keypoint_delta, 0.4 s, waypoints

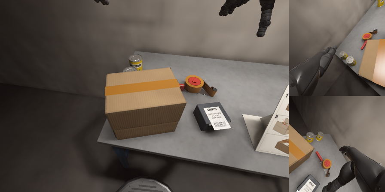R 275 155 398, 0 100 -2, -34 2 94, 96, tips 24 -22 117, 21 122 114, 4 122 116, -13 121 113, -28 116 93. L -184 154 440, -1 100 -1, -50 -1 -87, 29, tips 56 -104 74, 27 -144 97, 4 -153 102, -18 -146 97, -40 -123 85. Base. Head 5 47. Camera 598, 0 77 64, 100 1 0

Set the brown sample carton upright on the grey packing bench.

R500500500480501556520499443t535625456i506521484m500531486r495523485l488508490 L500500500502500503498500495t499500500i499500501r501500500l500500500 B500500500
